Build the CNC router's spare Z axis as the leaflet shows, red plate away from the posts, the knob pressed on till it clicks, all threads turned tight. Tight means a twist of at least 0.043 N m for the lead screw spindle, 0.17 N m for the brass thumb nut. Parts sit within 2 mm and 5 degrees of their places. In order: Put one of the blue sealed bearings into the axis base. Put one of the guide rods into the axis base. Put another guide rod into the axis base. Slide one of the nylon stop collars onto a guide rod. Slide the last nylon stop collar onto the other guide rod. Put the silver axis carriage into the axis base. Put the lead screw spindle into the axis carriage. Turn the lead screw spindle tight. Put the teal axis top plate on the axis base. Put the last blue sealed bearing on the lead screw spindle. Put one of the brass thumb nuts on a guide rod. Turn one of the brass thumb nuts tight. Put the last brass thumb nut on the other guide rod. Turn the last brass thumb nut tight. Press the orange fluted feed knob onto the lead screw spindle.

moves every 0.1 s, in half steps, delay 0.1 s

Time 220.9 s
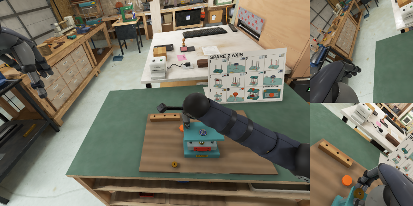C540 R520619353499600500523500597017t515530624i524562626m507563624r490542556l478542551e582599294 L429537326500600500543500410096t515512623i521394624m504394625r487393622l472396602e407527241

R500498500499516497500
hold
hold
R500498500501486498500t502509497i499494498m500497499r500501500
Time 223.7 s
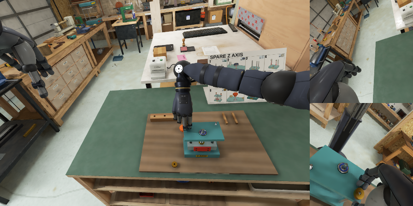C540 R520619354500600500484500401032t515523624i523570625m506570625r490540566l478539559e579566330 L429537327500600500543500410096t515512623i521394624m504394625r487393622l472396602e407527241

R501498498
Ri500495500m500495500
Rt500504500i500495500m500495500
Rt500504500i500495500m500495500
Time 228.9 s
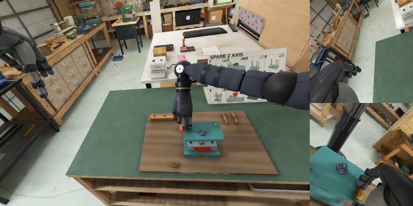C540 R520619354500600500483500402030t515524624i524569625m506569626r490540566l479539560e580567329 L429537326500600500543500410096t515512623i521394624m504394625r487393622l472396602e407527241

Rt500504500i500495500m500495500
R502500501t500506500i500495500m500494500
Ri500495500m500495500
R500500500500504500500t500502500i500495500m500494500
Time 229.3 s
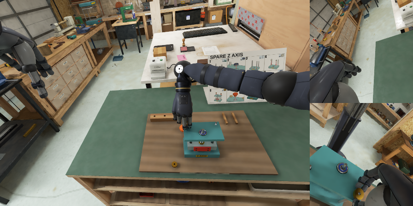C540 R520619354500600500483500401019t515529625i524564626m506563626r490540566l479539560e580567329 L429537326500600500543500410096t515512623i521394624m504394625r487393622l472396602e407527241

R500500500501522498500t501505498i499497499m500497498
R502500501500544500500t501513496i499495498m500495497r500500498l501501498
R501500503500568500500t502521493i498492497m500492496r500500497l501500497
R502500501500586500500i499491497m500491496l501500497
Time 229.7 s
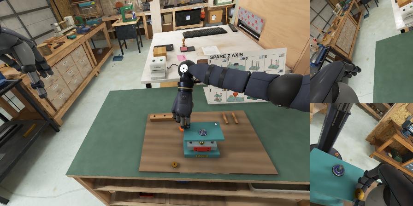C540 R520619354501600500454500411017t514530624i524563625m506562625r490540564l479539558e587570327 L429537326500600500543500410096t515512623i521394624m504394625r487393622l472396602e407528241

R502500501500600500500t503520494i498489497m499490496r500500497l501500497
R501500498502606501500r500500497
R500500500502608501500t506519494i498490497m499488495l500500498
R500500500501610503500t509519494m500490496r500500497l500500498
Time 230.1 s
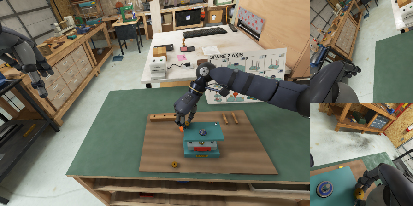C540 R520619354501600500405501468016t510531624i524562626m506562625r490540561l479539555e605578319 L429537326500600500543500410096t515512623i521394624m504394625r487393622l472396602e407527241

R501500498501608503500
R501500496500602500500t510519494r500501497l500501498
R499500497500588500500
R497500497500568500500t509519494i497489496l500501498
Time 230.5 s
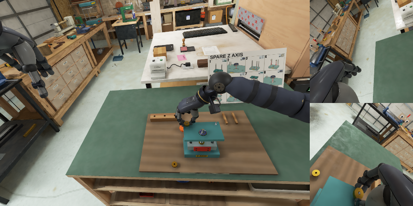C540 R520619354500600500408500540016t512531624i525562626m506561625r490540558l479540553e613583310 L430537327500600500543500410096t515512623i521394624m504394625r487393622l472396602e407527241

R499500497502538501500
Rt510520494r500501499l500501499
R499500497
hold
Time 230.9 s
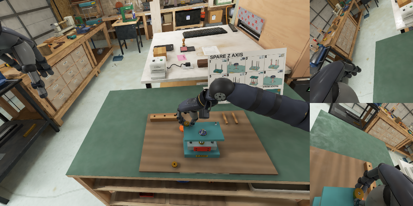C540 R520619354500600500416499555016t515530624i524562625m506562625r490541557l478541551e612586307 L429537326500600500543500410096t515512623i521394624m504394625r487393622l472396602e407527241

R498500499498502499500r499501499
R499500497498516499500
R499500497500530500500
R499500497501546498500
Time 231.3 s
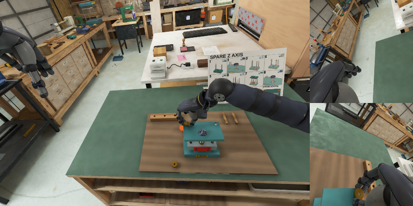C540 R520619353500600500423500564016t515530624i524562625m506562625r490542556l478541551e610587306 L430537327500600500543500410096t515512623i521394624m504394625r487393622l472396602e407527241

R500500500501558498500
R500500500500556500500
R502500501500544500500t507520493i498492497m499487495r500501499
R504500501501526498500
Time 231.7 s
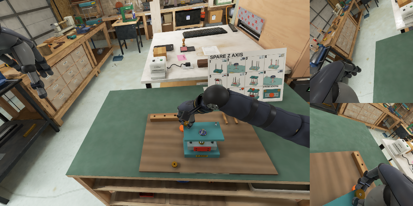C540 R519619353499600499451500587014t520533624i523559624m507564626r490542556l478541551e603593301 L429537326500600500543500410096t515512623i521394624m504394625r487393622l472396602e407527241

Rt500517494i499494498m499486494
Rt497515495
hold
Rt497511496i499496498m499489495
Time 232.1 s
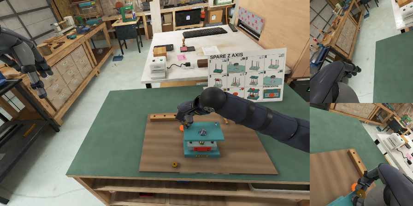C540 R519619353500600500455500589012t521534624i523558624m506564626r490543556l478541551e602594301 L429537326500600500543500410096t515512623i521394624m504394625r487393622l472396602e407527241

R508498503t499504499i500499500m500496499
Rt500499500i500501500m500501500
Rt501498500i500502500m500502500
Rt500497500i499503500m500503500
Rt500496500i499503500m500503500
Rt496492500i500507500m500505499r500498504l500499502
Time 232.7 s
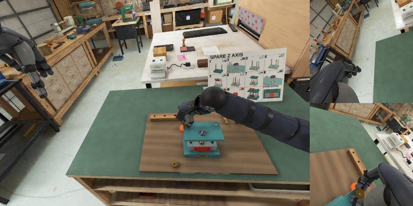C540 R520619353500600500455500590020t522530624i523563625m506567626r490543556l478541551e602594301 L429537326500600500543500410096t515512623i521394624m504394625r487393622l472396602e407527241

Rt494492500i500508500r500499504l501498505
Rt495495500i500508500m500502499r500498507l500499504
Rt497498500i500503500e504496506
Rr500500504l500500502e517480525
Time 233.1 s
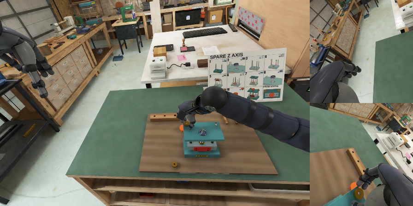C540 R520619353500600500455500589033t516523624i523572625m506571625r490541562l478540555e603593301 L430537327500600500543500410096t515512623i521394624m504394625r487393622l472396602e407528241

Rr500500502e529462544
Ri500499500r500500502e531452551
Rr500500502l500500502e527448550
Re524446548
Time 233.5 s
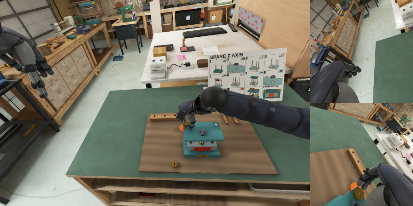C540 R520619353501600500455500589034t516523624i523571625m506571625r490540565l478540557e608584311 L429537327500600500543500410096t515512623i521394624m504394625r487393622l472396602e407527241

Rr500500501e520446547
Rt499500500l501500501e515446543
R500498500e512446540
Re507458530
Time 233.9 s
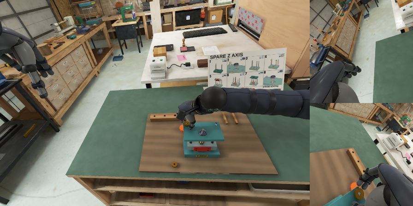C540 R520619353501600500455500589033t515523624i523571625m506571625r490540566l478540559e612572321 L429537326500600500543500410096t515512623i521394624m504394625r487393622l472396602e407527241

hold
hold
R496482494t500497500i500503500m500503500
R491466484500496500500t500491500i500509500m500509500
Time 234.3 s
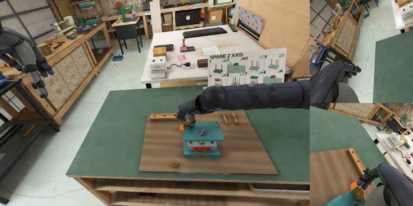C540 R520619353501600500455500589033t515522624i523571625m506571625r490540566l479540559e612570323 L429537326500600500543500410096t515512623i521394624m504394625r487393622l472396602e407527241

R473472461500490500500
R458488437500484500500
R447498420500480500500e461518502
R443506413499480502500e456520500
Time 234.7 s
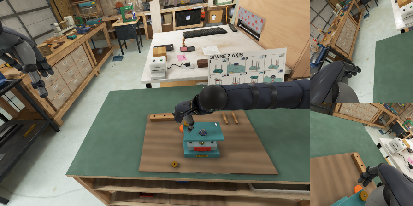C540 R513614343500600500448500585051t515514624i523580625m506580625r490540566l479540559e606572323 L430537327500600500543500410096t515512623i521394624m504394625r487393622l472396602e407528241

R447530420499482502500
R457558434500484500500
R475584462500490500500
R491598484
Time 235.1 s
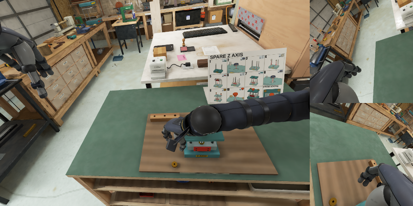C540 R503623328500600500437500578051t515514624i523580625m506580625r490540566l479540559e599579320 L429537326500600500543500410096t515512623i521394624m504394625r487393622l472396602e407528241

R499594496
R500578500e498518480
R502556501
R500536500
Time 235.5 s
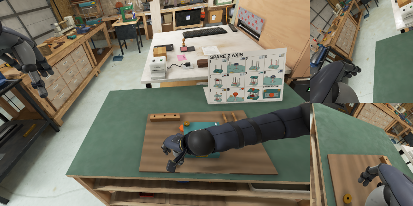C540 R502641327500600500437500577051t515514624i523580625m506580625r490540566l479540559e598583315 L430537327500600500543500410096t515512623i521394624m504394625r487393622l472396602e407527241

R501520498
hold
hold
hold
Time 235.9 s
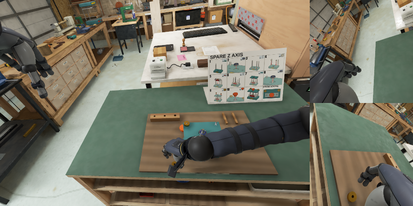C540 R502645327500600500437500577051t515514624i523580625m506580625r490540566l479540559e598584314 L429537326500600500543500410096t515512623i521394624m504394625r487393622l472396602e407527241

hold
R499514502t500505500i500496500m500496500
R501528503t500506500m500495500
R501534503i500496500
R501532503t500504500i500496500m500495500
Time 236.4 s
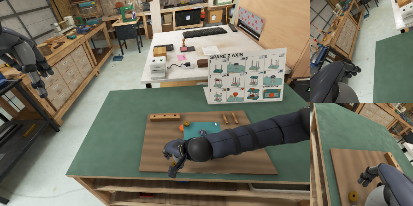C540 R502649327500600500437500577043t515518624i523576625m506576625r490540566l479540559e598586313 L429537326500600500543500410096t515512623i521394624m504394625r487393622l472396602e407527241

R500524500t500503500i500496500m500495500
R501516498t500503500i500496500
R500508500t500503500i500496500m500495500
Rt500503500i500496500m500496500
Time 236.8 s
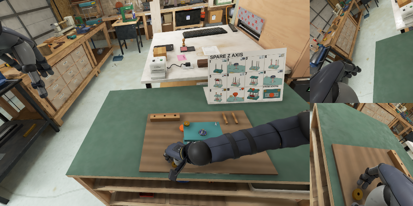C540 R502654327500600500437500577035t515522624i523572625m506571625r490540566l479540559e597587311 L429537326500600500543500410096t515512623i521394624m504394625r487393622l472396602e407527241

R500500500t500504500i500496500m500495500
Ri500497500m500495500
Rt500504500i500497500m500495500
Rt500504500i500497500m500495500
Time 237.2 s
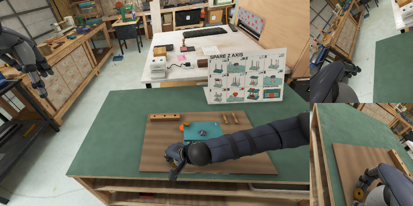C540 R502654327500600500437500577026t515525624i523567625m506565625r490540566l479540559e597587311 L429537326500600500543500410096t515512623i521394624m504394625r487393622l472396602e407527241

Rt500504500i500497500m500495500
Rt500504500i500496500m500498500
Rt500499500m500501500
Ri500496501
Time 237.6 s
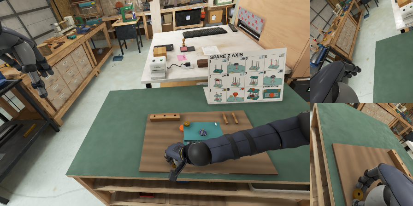C540 R502654327500600500437500577020t515528625i523563625m506562626r490540566l479540559e597587311 L429537326500600500543500410096t515512623i521394624m504394625r487393622l472396602e407527241

Rt500504499i500501500m500497499
Rt500509498i500498499m500495498r500500498l500500499
Rr500500497l500500497
Ri500497499
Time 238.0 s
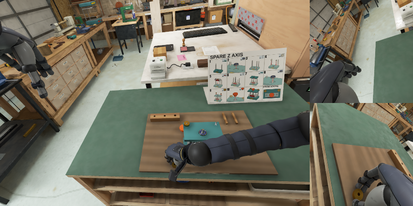C540 R502654327500600500437500577019t515529624i524563625m507562625r490540565l479540559e597587311 L429537326500600500543500410096t515512623i521394624m504394625r487393622l472396602e407527241

Rt500508498i499497499m500495498r500500497
R502500501r500500497l501501498
Rl501501498
Rt501509498r500500497l501501498
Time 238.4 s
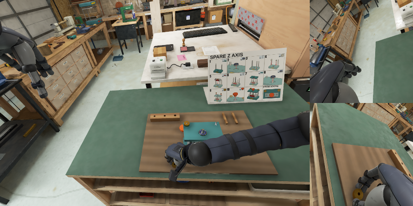C540 R503654327500600500437500577018t515529624i523563625m507562625r490540561l479541555e598587311 L429537326500600500543500410096t515512623i521394624m504394625r487393622l472396602e407527241

Rl500500498
Ri500496499r500501497l500500498
R500492500m499494498l500500498
R501482498r500501498l500501498
R501466496500494500500t500510498r500501498e507484517
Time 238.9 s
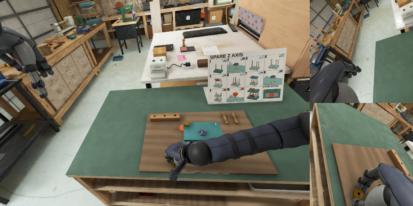C540 R503652327500600500437500577018t516529624i524562625m506561625r490541558l478541552e598587312 L429537326500600500543500410096t515512623i521394624m504394625r487393622l472396602e407527241

R503450491500486500500
R505432485500480500500r499501499
R507416479498474499500r499501499
R510406478498470499500t500511497
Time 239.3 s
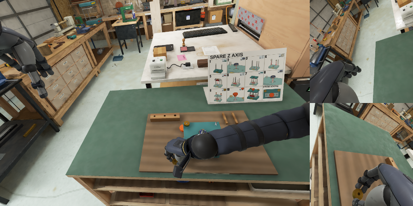C540 R504638324500600500426500568018t515529624i524562625m506561625r490542556l478542551e602580317 L429537326500600500543500410096t515512623i521394624m504394625r487393622l472396602e407527241

R510402478500468500500e522446539
R517402481500466500500r500501500
R533406490498462499500
R553424506498460499500
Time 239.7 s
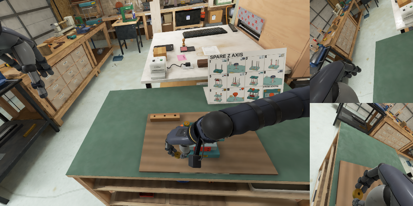C540 R508617320500600500412500547017t515530624i524563625m506561625r490543556l478542551e609568325 L429537326500600500543500410096t515512623i521394624m504394625r487393622l472396602e407527241

R575448522500460500500
R587470536498462499500
R592488546498464499500
R589498556498468499500
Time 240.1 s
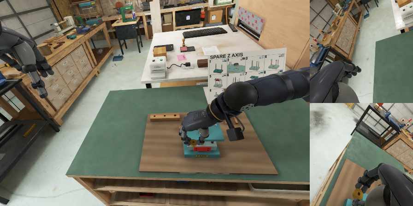C540 R525610327500600500402500520017t515530624i524563625m506561625r490543556l478542551e628552324 L430537326500600500543500410096t515512623i521394624m504394625r487393622l472396602e407527241

R582500562498470499500
R574500568499470502500
R566500571499470502500
R557500568500472500500
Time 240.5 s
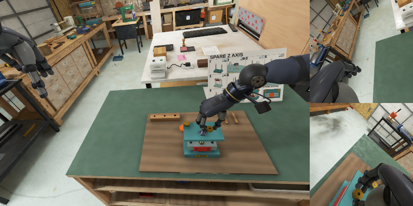C540 R542610341500600499400500498017t515530624i524563625m506561625r490543556l478542551e638543319 L429537326500600500543500410096t515512623i521394624m504394625r487393622l472396602e407527241

R546500556500476500500
R532506541500482500500
R519512524500490500500
R509510510
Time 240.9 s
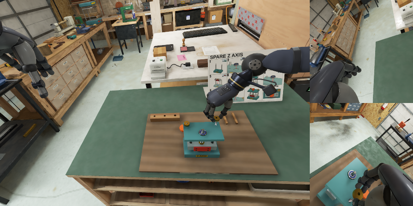C540 R549611351499600499401499484017t515530624i524563625m506561625r490543556l478542551e639543319 L430537327500600500543500410096t515512623i521394624m504394625r487393622l472396602e407527241

R503506503501498498500
hold
hold
hold
R501502498
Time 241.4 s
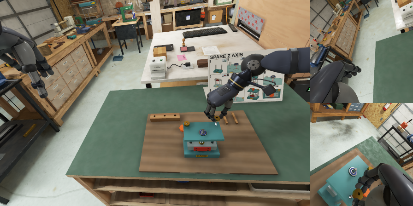C540 R550612351500600499401500484017t515530624i524563625m506561625r490543556l478542551e638543319 L429537326500600500543500410096t515512623i521394624m504394625r487393622l472396602e407527241

R501504498
R501508498
R501508498
R500510500
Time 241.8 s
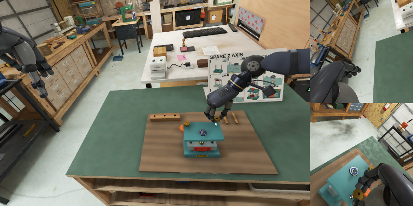C540 R550613351500600500401500483017t515530624i524563625m506561625r490543556l478542551e638544319 L429537326500600500543500410096t515512623i521394624m504394625r487393622l472396602e407527241

R500510500
R500508500i499496499m500493497
R500504500
R500504500
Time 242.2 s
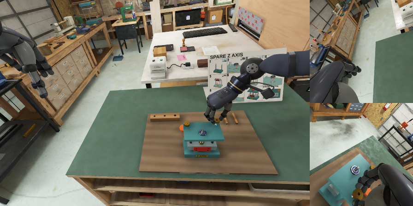C540 R550615351500600499401500484017t515529624i524563625m506561625r490543556l478542551e638544319 L429537327500600500543500410096t515512623i521394624m504394625r487393622l472396602e407527241

R501504498
R501506498
R500508500
R500510500e499496502
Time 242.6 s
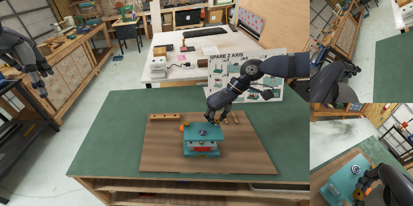C540 R550617351500600500401500484017t515529624i524563625m506561625r490543556l478542551e637545319 L429537326500600500543500410096t515512623i521394624m504394625r487393622l472396602e407527241

R500510500
R500506500
hold
hold
R502502501500524500500
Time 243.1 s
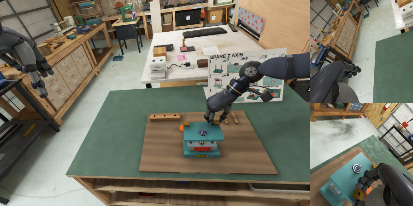C540 R550618351500600500401500484017t515529624i523562625m506561625r490543556l478542551e637545320 L429537326500600500543500410096t515512623i521394624m504394625r487393622l472396602e407527241

R502502501500546500500
R503502499500558500500
R503502499500560500500
R503502499500560500500
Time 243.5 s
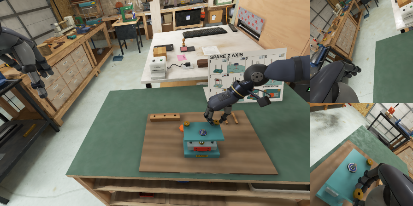C540 R550618351500600499401500517017t514530624i524563625m506562625r490543556l478542551e641543317 L429537326500600500543500410096t515512623i521394624m504394625r487393622l472396602e407527241

R503502499500562500500
R501502498500564500500
R501502498500564500500
R501502498500568500500
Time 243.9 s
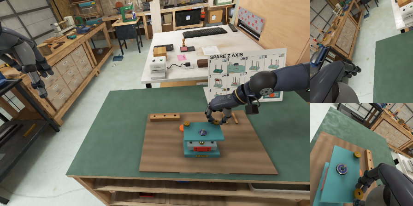C540 R550618351500600499419500559017t514530624i524563625m506562625r490543556l478542551e643545315 L429537326500600500543500410096t515512623i521394624m504394625r487393622l472396602e407527241

R501502498501580498500
R501502498501594498500
R501502498501604498500
R501502498501608498500
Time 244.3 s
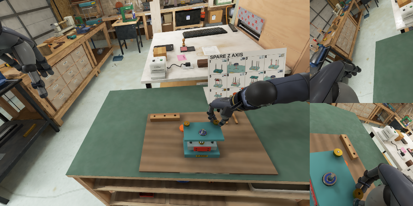C540 R550618351499600500469500595017t514530624i524563625m506562625r490543556l478542551e635556316 L429537326500600500543500410096t515512623i521394624m504394625r487393622l472396602e407527241

R501502498501596498500
R501502498501576498500e433548515
R503502499499546497500
R503500499499518497500
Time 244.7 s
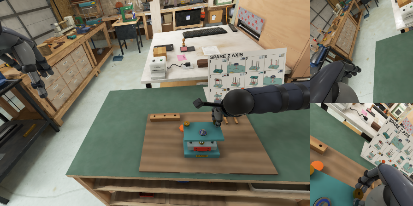C540 R550618351499600501532500595017t514530624i524563625m506562625r490543556l478542551e623567319 L429537326500600500543500410096t515512623i521394624m504394625r487393622l472396602e407527241

Rt502511497
hold
Rt502510497i499497499m500494497
R500502500500490500500t500504499i500499500m500498499
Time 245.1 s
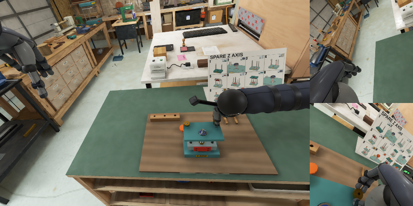C540 R550618351500600500535500594017t515530624i524563625m506561625r490543556l478542551e622567319 L429537326500600500543500410096t515512623i521394624m504394625r487393622l472396602e407527241

R500500500500478500500t499500500i500501500m500501500
R500498500500456500500t499498500i500502500m500502500
R500498500500436500500t499497500i500503500m500503500
R500496500500416500500t499496500i500504500m500504500
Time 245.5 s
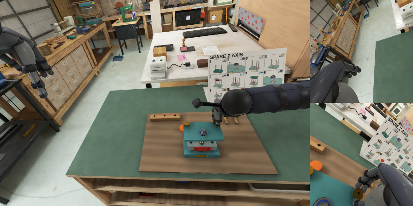C540 R550618351500600500512500599021t515528624i524565625m506563625r490543556l478542551e629562318 L429537326500600500543500410096t515512623i521394624m504394625r487393622l472396602e407527241

R500496500499402502500t500495500i500505500m500507500r500498503l501498502
R500496500499400502500t500497500r500499503l501497503
R500496500499404502500r500498506l500498505e543432492
R500498500499414502500r500500504
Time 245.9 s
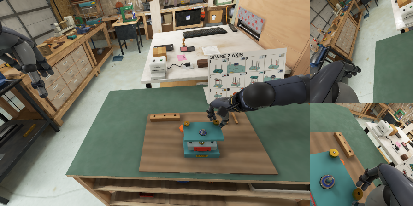C540 R550618350501600500445501583032t515523624i524570625m506570625r490542559l479539554e641548315 L430537326500600500543500410096t515512623i521394624m504394625r487393622l472396602e407527241

R499498502499428502500r500500503l500500503
R499500502499436502500r500500502
R499498502499438502500r500500502l501500502
R502498501499438502500r500500502
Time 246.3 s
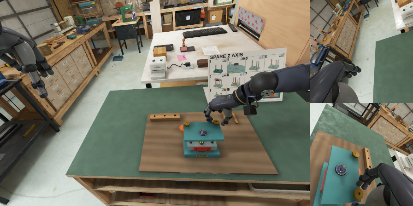C540 R550618351501600500410501543032t515523624i524570625m506571625r490541563l478539557e643542316 L429537326500600500543500410096t515512623i521394624m504394625r487393622l472396602e407527241

R500498500502438501500r500500502l501500502
R500500500502438501500
R500500500500428500500r500499501l500500501
R498500499498416499500r500499501
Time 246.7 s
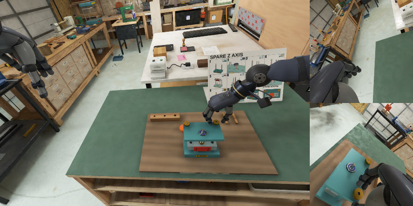C540 R550617351500600501400500498032t515523624i524570625m506571625r490541565l479539559e639543319 L430537326500600500543500410096t515512623i521394624m504394625r487393622l472396602e407527241

R496498499498406499500e445520538
R498500499500400500500
R499500502500396500500
R500502500500394500500e413512544
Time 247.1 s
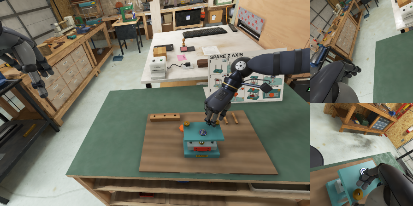C540 R550617351500600500425500434032t515523624i524570625m506571625r490540566l479539560e625548327 L429537327500600500543500410096t515512623i521394624m504394625r487393622l472396602e407528241

R498502499500394500500
R500504500501394498500e411496537
R500504500501402496500
R500502500501420496500
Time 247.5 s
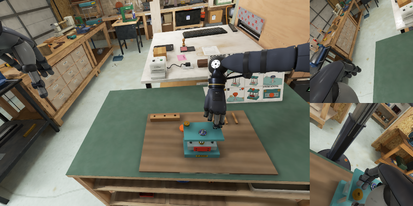C540 R550618351499600500494500400032t515523624i524570625m506571625r490540566l479539560e608548335 L429537326500600500543500410096t515512623i521394624m504394625r487393622l472396602e407527241

R502502501501446498500
R502502501501474498500e483492507
hold
R502500501
